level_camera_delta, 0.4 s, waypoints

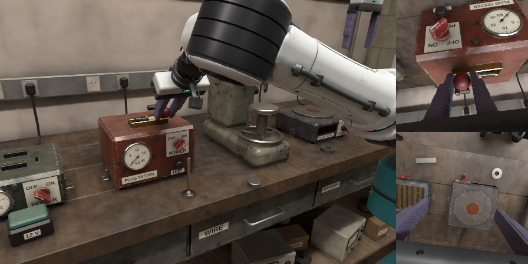R 604 55 1110, 0 100 0, -87 0 -49, 128. L -87 232 749, -35 70 62, -87 0 -50, 31. Camera 1332, 1 36 93, 100 -3 0

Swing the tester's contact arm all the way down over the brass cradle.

L501500499500500500513
